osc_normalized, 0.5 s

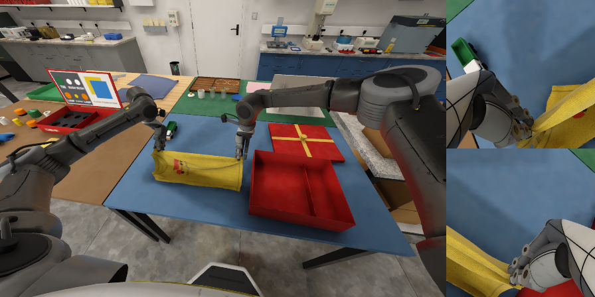R 575 8 126, -57 -1 -82, 82 0 -57, 0, tips 17 44 136, 27 53 135, 7 55 136, -11 52 131. L 574 376 127, -56 -1 -83, -83 -1 56, 0, tips 17 -41 135, 27 -53 135, 6 -54 134, -11 -51 132. Base. Head 9 46. Camera 137 14 627, 69 10 -72, 15 -99 0

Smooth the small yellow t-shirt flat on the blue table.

[0.124, -0.002, -0.183, 0.005, 0.030, 0.002, 0.99, 0.000, 0.000, 0.000, 0.000, 0.000, 0.000, 0.000, 0.000, 0.000, 0.000, 0.000, 0.000, 0.121, 0.003, -0.188, 0.006, 0.024, 0.000, 1.00, 0.000, 0.000, 0.000, 0.000, 0.000, 0.000, 0.000, 0.000, 0.000, 0.000, 0.000, 0.000, 0.000, 0.000, 0.000, 0.000, 0.000]
